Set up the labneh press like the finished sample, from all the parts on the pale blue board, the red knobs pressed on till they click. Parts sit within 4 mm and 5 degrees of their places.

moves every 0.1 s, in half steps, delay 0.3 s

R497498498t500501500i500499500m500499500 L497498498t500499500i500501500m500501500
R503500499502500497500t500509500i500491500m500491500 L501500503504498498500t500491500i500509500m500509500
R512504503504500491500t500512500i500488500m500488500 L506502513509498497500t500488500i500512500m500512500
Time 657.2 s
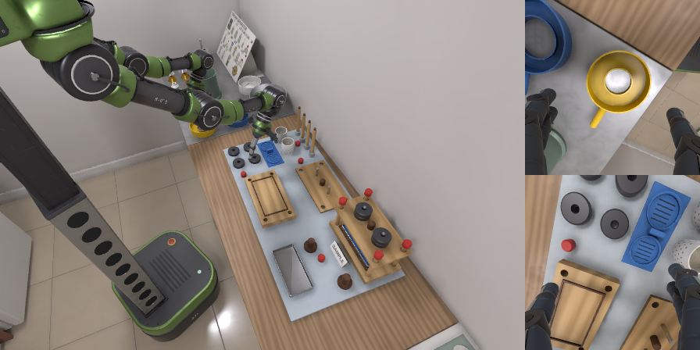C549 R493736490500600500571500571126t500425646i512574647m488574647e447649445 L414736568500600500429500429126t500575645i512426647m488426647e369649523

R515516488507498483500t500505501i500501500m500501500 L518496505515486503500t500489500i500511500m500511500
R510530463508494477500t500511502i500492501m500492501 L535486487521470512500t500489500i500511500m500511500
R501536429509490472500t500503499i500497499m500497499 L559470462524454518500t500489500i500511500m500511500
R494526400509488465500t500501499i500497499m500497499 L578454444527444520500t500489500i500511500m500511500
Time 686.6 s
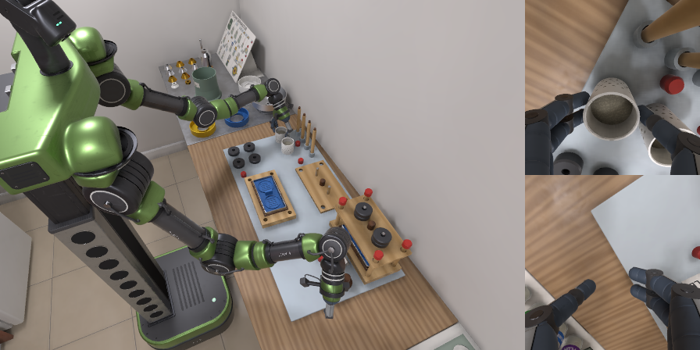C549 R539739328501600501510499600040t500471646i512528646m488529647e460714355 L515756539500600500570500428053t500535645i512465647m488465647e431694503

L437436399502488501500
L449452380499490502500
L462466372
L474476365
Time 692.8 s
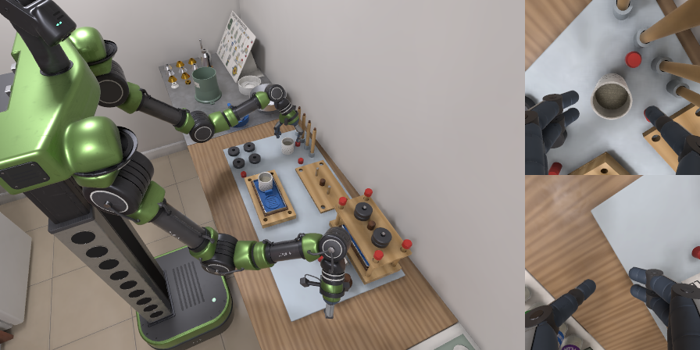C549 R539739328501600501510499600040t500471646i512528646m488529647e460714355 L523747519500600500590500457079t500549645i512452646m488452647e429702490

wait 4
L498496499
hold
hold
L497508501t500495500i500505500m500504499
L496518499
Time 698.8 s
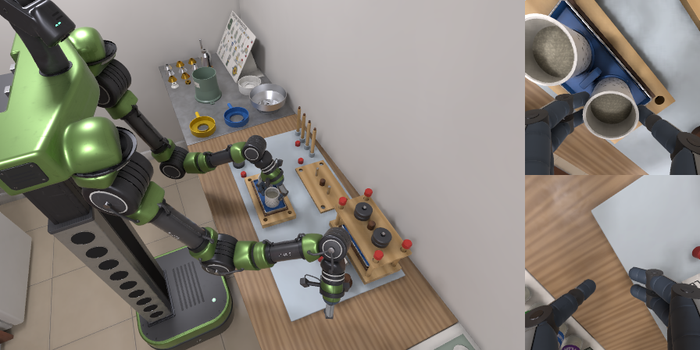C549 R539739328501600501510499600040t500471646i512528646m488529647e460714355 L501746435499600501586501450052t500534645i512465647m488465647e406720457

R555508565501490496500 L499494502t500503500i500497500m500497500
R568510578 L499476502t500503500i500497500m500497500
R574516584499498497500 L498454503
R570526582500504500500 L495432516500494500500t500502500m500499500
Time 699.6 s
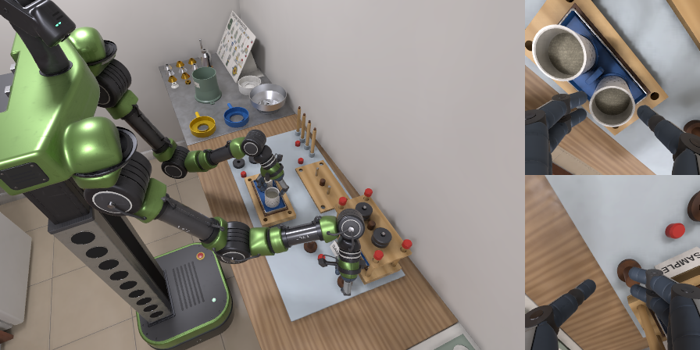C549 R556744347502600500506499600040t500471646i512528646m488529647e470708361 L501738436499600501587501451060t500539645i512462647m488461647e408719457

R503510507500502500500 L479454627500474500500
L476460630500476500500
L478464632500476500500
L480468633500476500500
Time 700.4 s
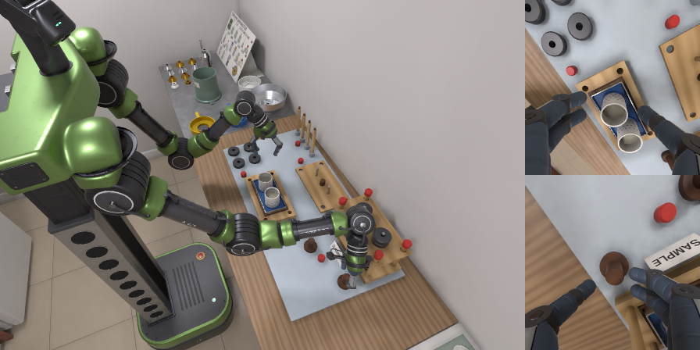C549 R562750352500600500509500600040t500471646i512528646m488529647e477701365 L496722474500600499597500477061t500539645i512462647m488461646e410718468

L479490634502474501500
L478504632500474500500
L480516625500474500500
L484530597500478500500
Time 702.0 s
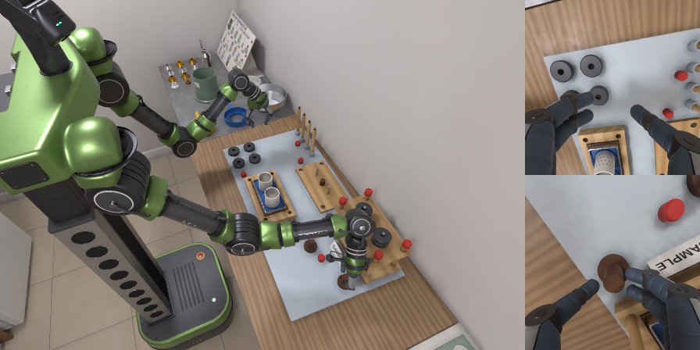C549 R562756353500600500509500600030t500476646i512523646m488523647e477702365 L489724519500600500600500508040t500529645i512472647m488471647e409717483

Rt500505500i500495500m500494500 Lm500505500
Rt500500499i500498500m500499499
R496496499t500504498i500498499m500496498 Lt500497500
R491482503501492498500t500508497i500495498m500494497 Lt500494498i500505499m500504499
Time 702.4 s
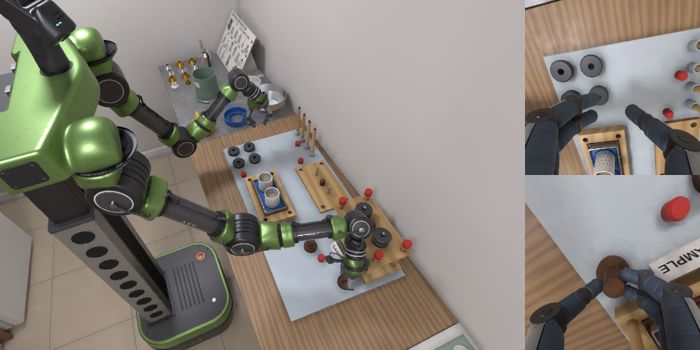C549 R562757353500600500509500600020t500481646i512518647m488517647e477702365 L489724519500600500600500508029t500523645i512477646m488476646e409717483

R481462514502484497500t500511496i500494497m500492497 Lt500499500i500501500m500501500
R462444540501470496500i500493498 Lt500502500
R441432564502460494500 Lt500503501
R425432585501454496500t500509497
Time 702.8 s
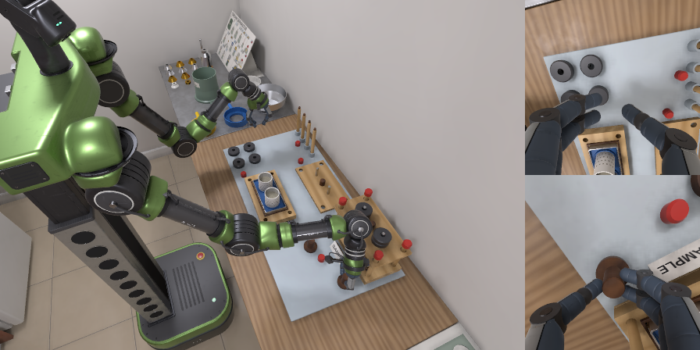C549 R561756353500600500507500600018t500482645i512517646m488516647e476702365 L490724519500600500600500508021t500519645i512481646m488480646e409717483

R418434595501452496500
R418440602501452498500
R421446606501452498500
R421450609500452500500
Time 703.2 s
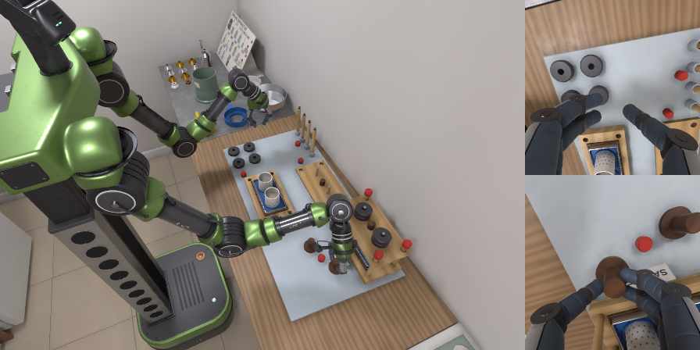C549 R552745364503600501484499599017t500483645i512517647m488516647e466710368 L489724519500600500600500508024t500521645i512480646m488480646e409717483

R421452609500452500500
R422454611500452500500
R424458612500452500500
R422462614499450502500
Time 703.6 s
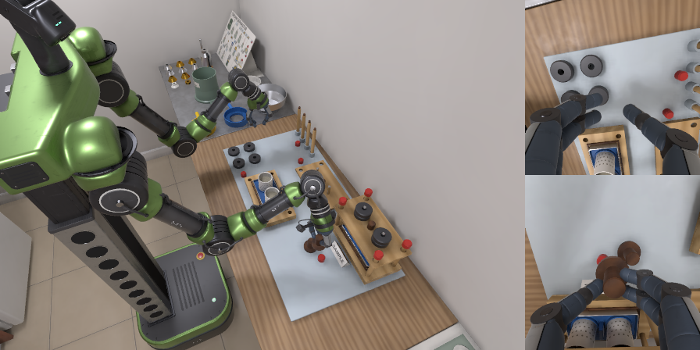C549 R539736382504600502457500590017t500483645i512517647m488516647e455716373 L489724519500600500600500508024t500521645i512480646m488480646e409717483

R424464615499448502500
R422468614498448503500
R422474614498446503500
R420480615499444504500
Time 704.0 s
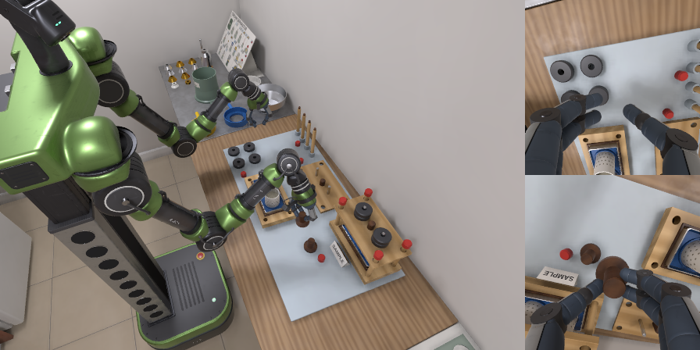C549 R527730399504600503436500577017t500483645i512517647m488516647e447718378 L489724519500600500600500508024t500521645i512480646m488480646e409717483

R419490612499442504500
R425504599498444506500
R436516580498448506500
R455526554501460506500
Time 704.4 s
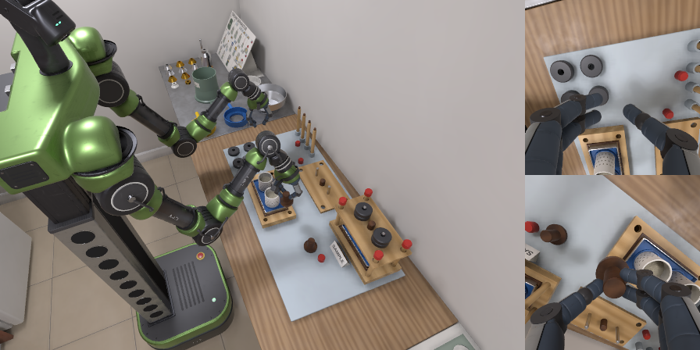C549 R512725421501600502413500549017t500483645i512517647m488516647e442719383 L489724519500600500600500508024t500521645i512480646m488480646e409717483

R473528530502472504500
R488520511
hold
R498502499i500492497
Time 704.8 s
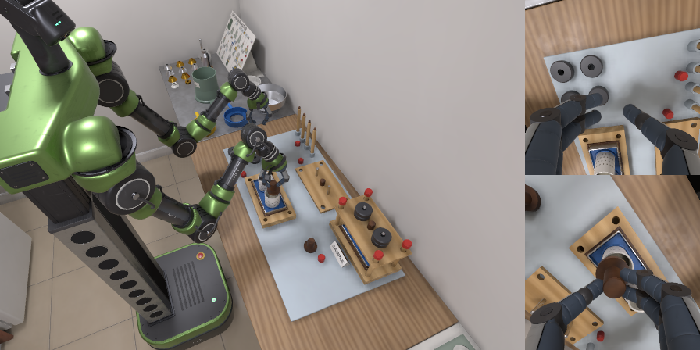C549 R502728434498600500403498523017t500483645i512517647m488516647e438720386 L489724519501600500600499508024t500521645i512480646m488480646e409717483

hold
hold
hold
Rt500507498i500494498m500493498
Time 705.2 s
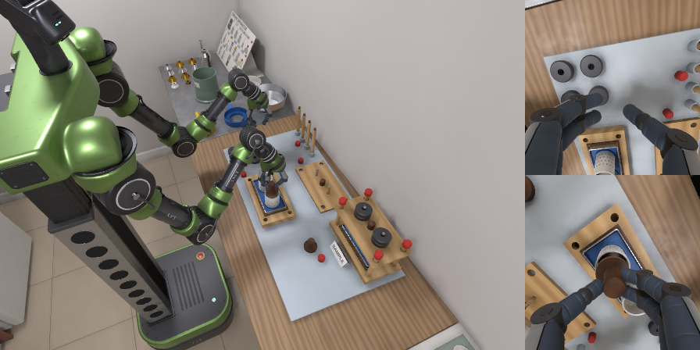C549 R502730435497600501402497519017t500483645i512517646m488516647e436720385 L489724519501600500600500508024t500521645i512480646m488480646e409716483

R499500497t500505499i500495498m500494498 L499498497
R501500496
hold
Rm500495498
hold
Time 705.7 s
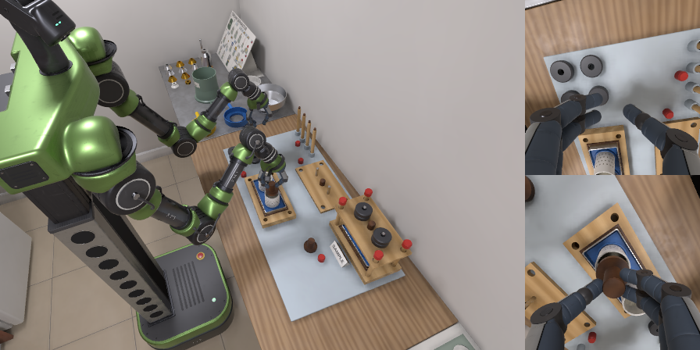C549 R502730435497600501402497519018t500482645i512517646m488516647e436720385 L489724519501600500600500508024t500521645i512480646m488480646e409717483

hold
R496502499498498496500
R493508500497498493500
R493512500497498493500
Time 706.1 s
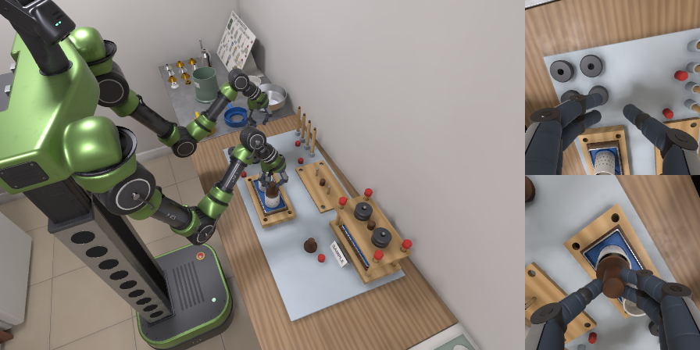C549 R502730435497600501402497519018t500482645i512517646m488516646e436720385 L490724519501600500600500508024t500521645i512480646m488480646e409716483

R496518499
R498526499
R499534497
R499532497
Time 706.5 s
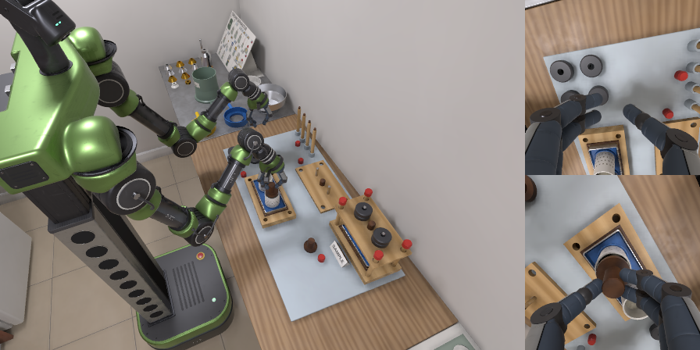C549 R501731435500600500402500518018t500482645i512517646m488516646e434721384 L490724519501600500600500508024t500521645i512480646m488480646e409716483

R499526497
hold
R498506499
hold
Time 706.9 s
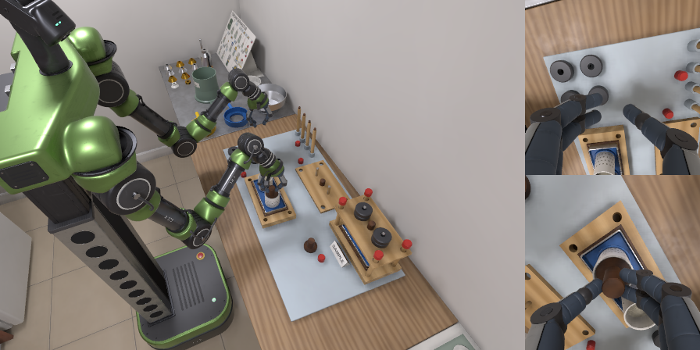C549 R501737435500600499402500518018t500482645i512517646m488516646e433722382 L490724519500600500600500508024t500521645i512480646m488480646e409716483

hold
R498498499t500503499i500498499m500498500
Rt500501500i500500501m500500501
R498496499t500498500i500501500m500502500
R498494499t500497500i500503500m500503500
R498478499t500496499i500504499m500504499
R501458496t500492500i500508500m500508500
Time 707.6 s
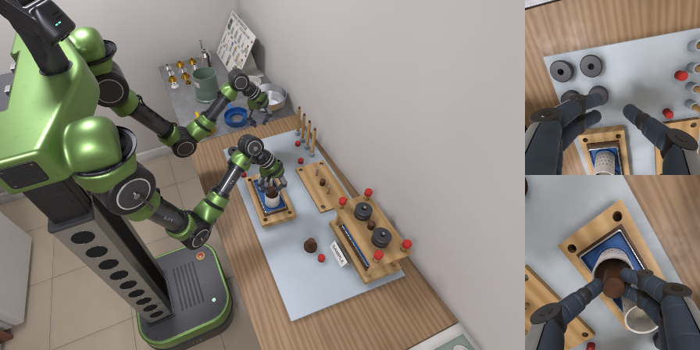C549 R501738435500600499402500518019t500481646i512517646m488517647e432722382 L490724519501600500600499508024t500521645i512480646m488480646e409716483

R511442483t500492500i500508500m500509500
R522438467
R542454439
R561476415
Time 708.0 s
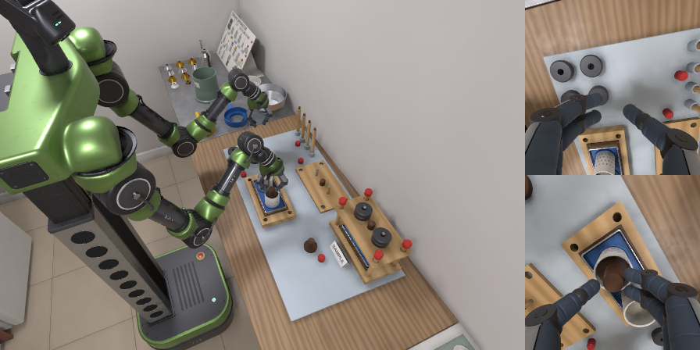C549 R501735435500600499402500518028t500476645i512522646m488521646e433722383 L489724519501600500600500508024t500521645i512480646m488480646e409716483

R572502399
R575520394
R575534394
R573542397
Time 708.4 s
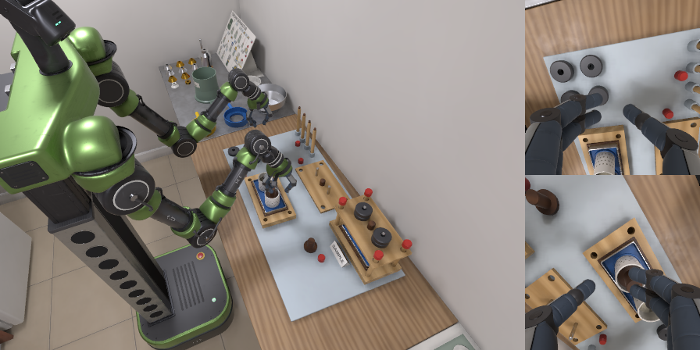C549 R509727425500600500402500518040t500471645i512527646m488528647e437721383 L489724519501600500600499508024t500521645i512480646m488480646e409716483

R572550399
R569556402
R565562404
R560566413
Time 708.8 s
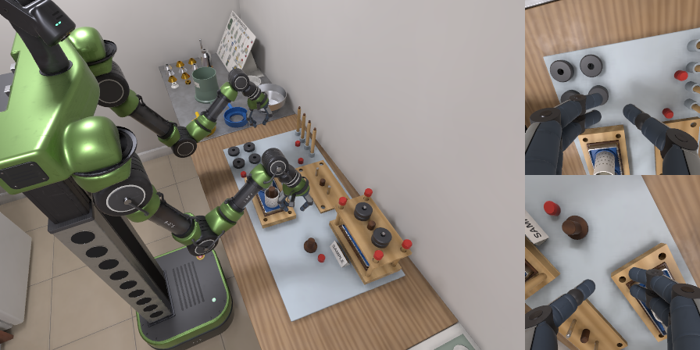C549 R522733407500600500402500518040t500471645i512528646m488528647e440721376 L490724519501600500600499508024t500521645i512480646m488480646e409716483

R546564434
R528554458
R513534480501500498500
R503516492
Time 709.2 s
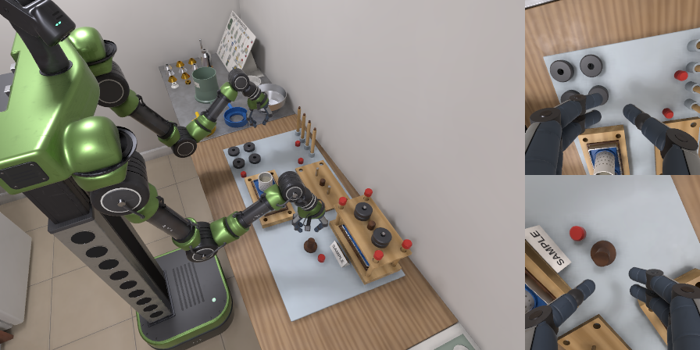C549 R533742393500600500402500518040t500471645i512528646m488528647e441722370 L490724519501600500600499508024t500521645i512480646m488480646e409716483

hold
hold
hold
hold
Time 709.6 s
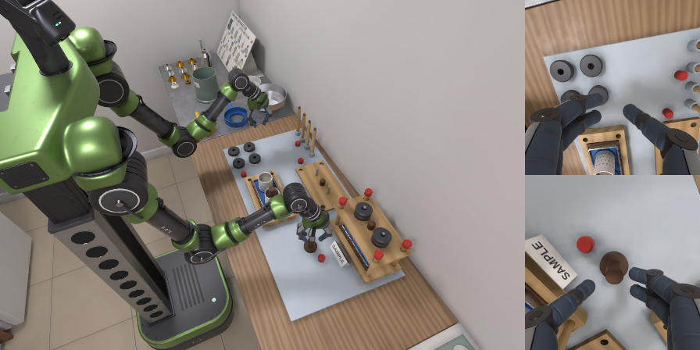C549 R536750388500600500402500518040t500471645i512528646m488528647e440722368 L490724519501600500600500508024t500521645i512480646m488480646e409716483

hold
hold
R499498502
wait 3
R497520498t500504500i500497501m500496500
R497538498t500505500i500496501m500495500
R497544498t500505500i500496500m500495500
R498534499t500505500i500494500m500495500
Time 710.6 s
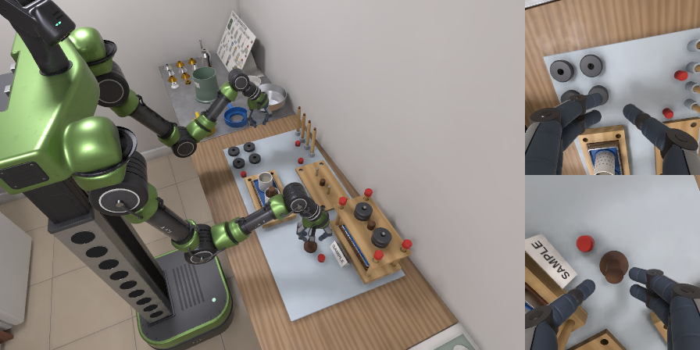C549 R536750388500600500402500518040t500471645i512528646m488528647e440722369 L490724519500600500600500508024t500521645i512480646m488480646e409716483

R498520499t500505500i500494500m500495500
Rt500505500i500495500m500495500
Rt500505500i500494500m500495500
Rt500505500i500494500m500495500
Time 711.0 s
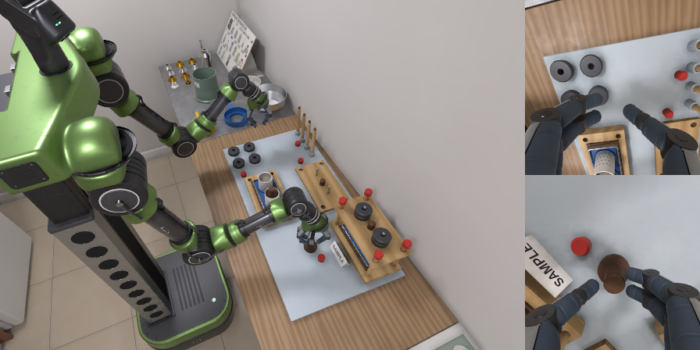C549 R536756388500600500402500518030t500476645i512523647m488523647e439723368 L490724519501600500600500508024t500521645i512480646m488480646e409716483

Rt500501500i500494500m500495500
Rt500503499i500498499m500498499
Rt500507497i500496498m500496498
R497496501t500511496i500494497m500494497
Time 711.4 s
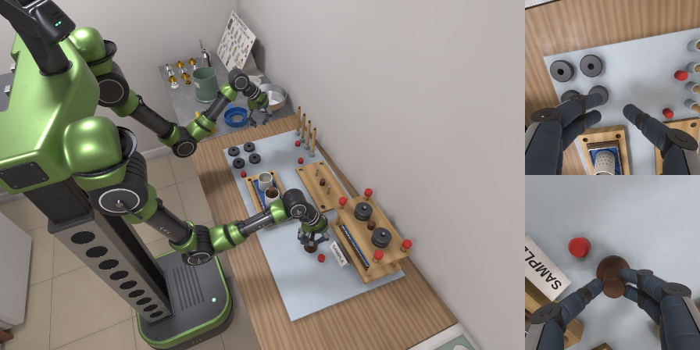C549 R536757388500600500402500518019t500481646i512517647m488518647e438723368 L490724519501600500600500508024t500521645i512480646m488480646e409716483

R496478502i500493497m500493497
R492456509i500492497m500492497
R482428527
R470410550501500503500
R457402570
